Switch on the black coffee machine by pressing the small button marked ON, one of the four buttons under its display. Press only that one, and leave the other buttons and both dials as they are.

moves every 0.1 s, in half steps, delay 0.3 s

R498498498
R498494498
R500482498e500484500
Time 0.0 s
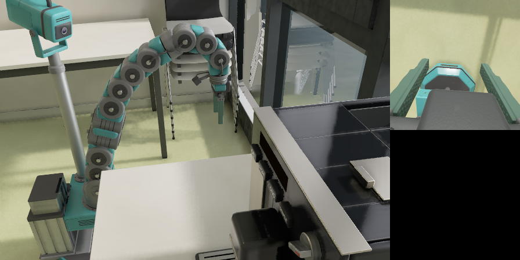C531 R515667540500600500515500401080e456602534

R500468498e500468500
R498454498e500458500
R498446500e502458500
R500450500e502458500
R500456498e502458500
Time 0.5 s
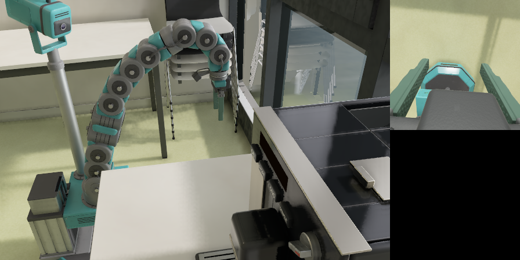C531 R515659540500600500515500401080e456596534

R498458498e500458500
R498454498e500458500
R498454498e500458500
R498458498e500458500
R498466498e500460500
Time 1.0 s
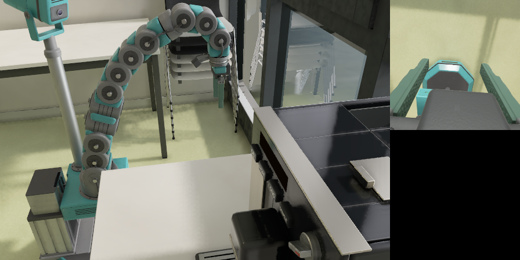C531 R515648540500600500515500401080e456584533

R500478498e498470500
hold
hold
hold
R498498498
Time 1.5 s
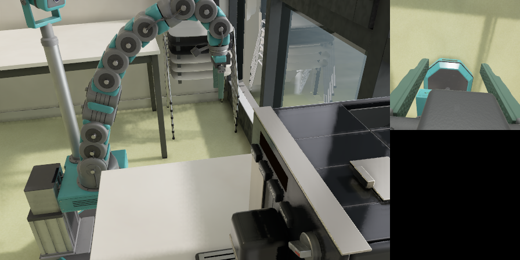C531 R515640540500600500515500401080e456576533

hold
R500490492500500498460
R499474478500502492460
R497456458499504484460
R494440434499504478500
R493438418498506474500
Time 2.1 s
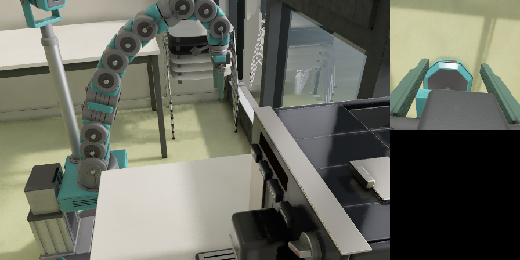C531 R515638538502600499514499401080e454575532

R490442408498506474500
R488448405498506474500
R490452402496506472460
R488452401496506472460
R488458399498506472460
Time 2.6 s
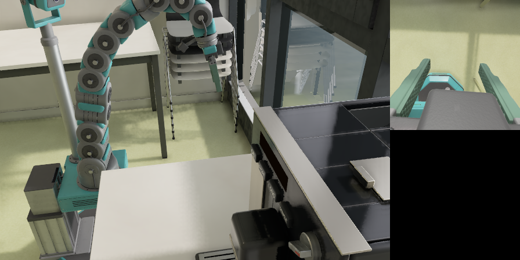C531 R513623516525597498509496400067e437568521

R488462399498506474460
R488460399496506472460
R488464399496508472500
R488466397496508472500
R490468396496506474500
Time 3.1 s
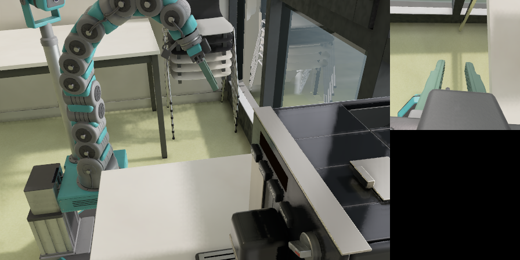C531 R510612489548587494502493400022e419567506

R490470396496506474500
R491470394498506472500
R489470394498508472500
R490472396496508472500
R490472396496508472500
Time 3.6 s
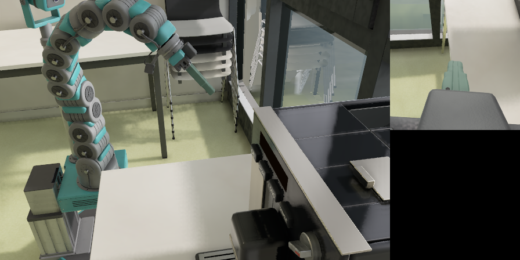C531 R507603460568572490494491401000e406571491

R491472394496506472500
R493474394496506472500
R494476396498508472500
R493474394498508472500
R495474392496508472500
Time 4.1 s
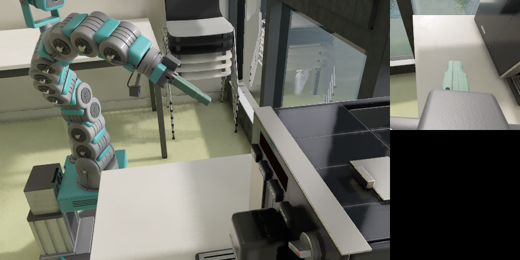C531 R504596432584553484486492401000e398579475

R499478394496508474500
R499476394496508472500
R503480394498508472500
R504484408499508476500
R506488436497506482500
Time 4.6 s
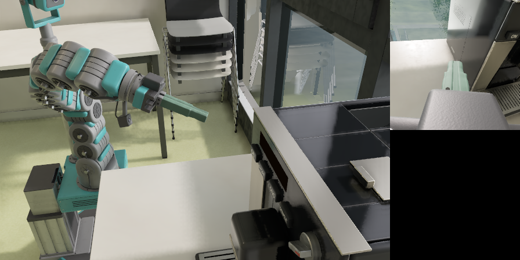C531 R502589402593530478479495402000e400591460

R508490459497504488500e537518488
R508490465499504490500e541514487
R504490464499504490500e543518485
R506494464499502490500e551528483
R508490463497502490500e543526475
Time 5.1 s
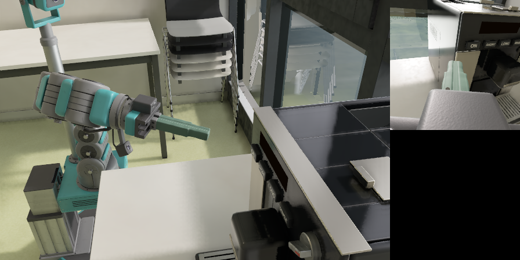C531 R503587383595514474474498404000e412599454

R511488457497504488500e532524466
R511490453499502486500e528532460
R511494457499502486500e524530460
R512494467499502490500
R509494483498502494500
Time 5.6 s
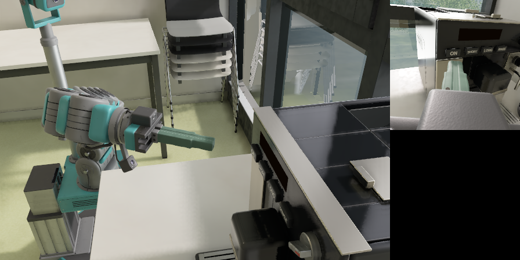C531 R505585371596504471471500404000e423606446

hold
R498496502500500498500
hold
hold
R504502502
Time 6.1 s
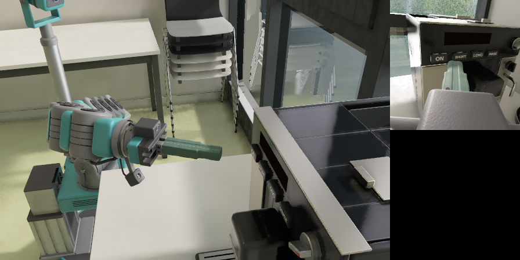C531 R507584367596500471471500404000e425609442

R510504503
R518506505
R524508507
R528508506
R528508506
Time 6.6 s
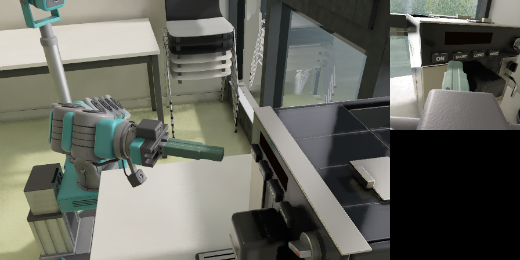C531 R509585367596500471471500404000e427609442

R526506506
R522502507
R516500505
R512498505
R508498503
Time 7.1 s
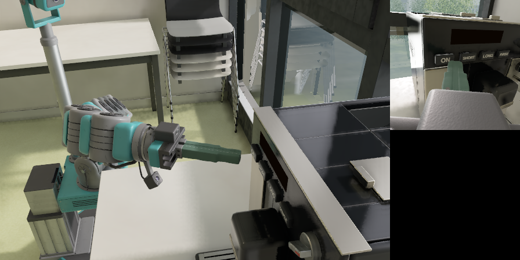C531 R516587368596500471471500404000e431610443

R508498503
R508498503
R506496504
R504496504
R504496504
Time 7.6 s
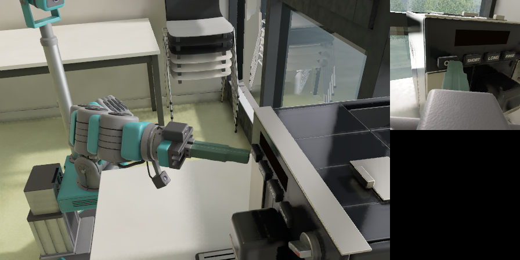C531 R519588369596500471471500404000e433611443

R506496504
hold
R498496502
R492498500
R478498499
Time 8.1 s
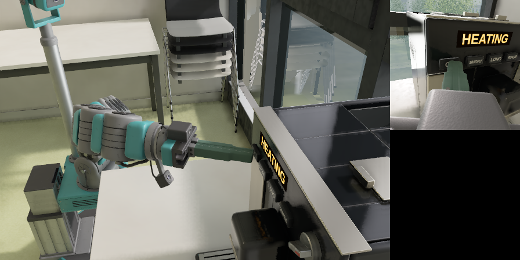C531 R520588369596500471471500404000e434610443

R462498496500500500540
R443496493500500500540
R429498490500500500540
R423498491500500500540e450500495
R423496491500500500540e450500495
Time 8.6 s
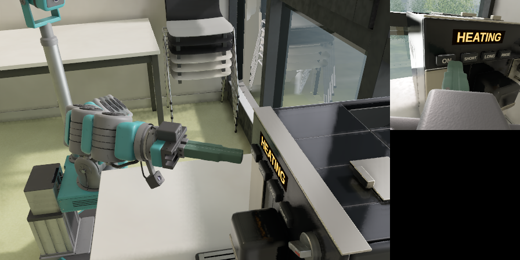C531 R513587368596500471471500404000e429610443

R429496492500500500540e455500493
R443498493500500500540
R460498496500500500540
R474498498500500500540
R488500501498500500537
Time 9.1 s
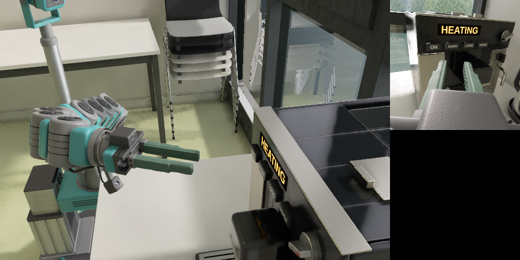C531 R494587365595500470470501405035e417611442

hold
R502500504500498500500
R500498502
hold
hold
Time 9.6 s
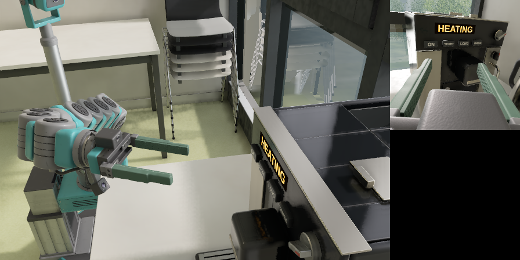C531 R490588365596500471471500404080e415611441

hold
hold
hold
R500496504
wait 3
R498498504
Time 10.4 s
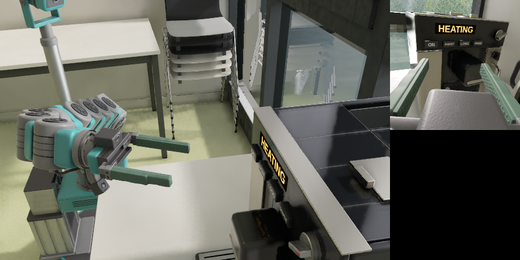C531 R490587365596500471471500404080e415611441

hold
hold
R502500502
hold
hold
hold
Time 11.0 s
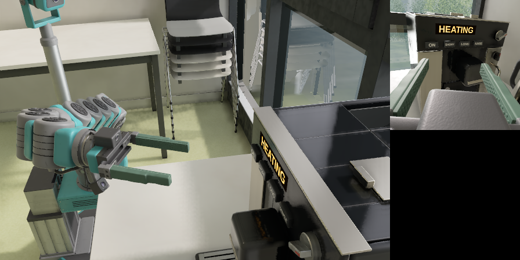C531 R490587365596500471471500404080e415611441

hold
hold
hold
hold
hold
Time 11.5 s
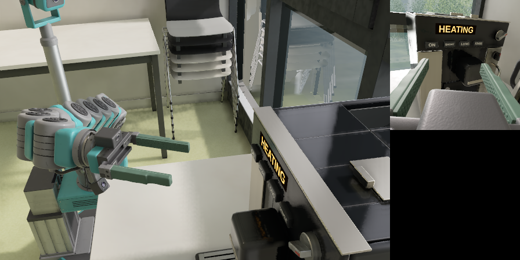C531 R490587365596500471471500404080e415611441

hold
hold
hold
hold
hold
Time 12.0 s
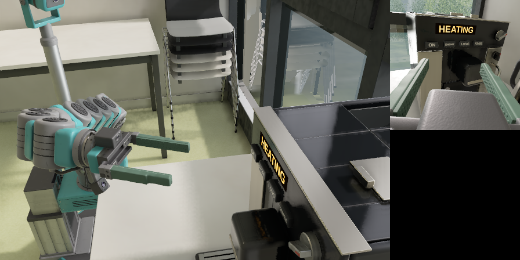C531 R490587365596500471471500404080e415611441

done
